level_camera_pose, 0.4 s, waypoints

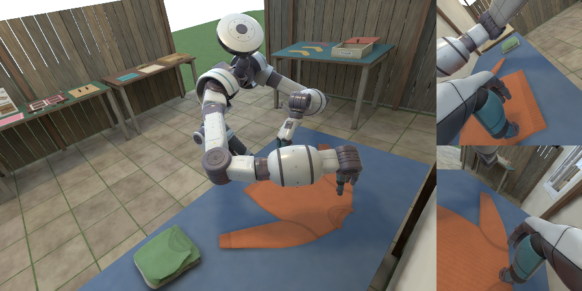R 421 752 701, 0 100 1, 73 0 68, 62, tips 21 16 153, 30 99 155, 6 99 155. L 229 712 932, 1 100 0, 61 0 80, 62, tips 21 -17 153, 30 -99 155, 6 -99 155. Base. Camera 828, -8 56 83, 99 15 0
R605688425500600501573500568062t500500500i500500500m500500500 L557678483501600500561500580062t500500500i500500500m500500500 B500500500

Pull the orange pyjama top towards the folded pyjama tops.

R605693425500600500573499568062t500501500m500499500 L549692485500600500573500568062m500501499
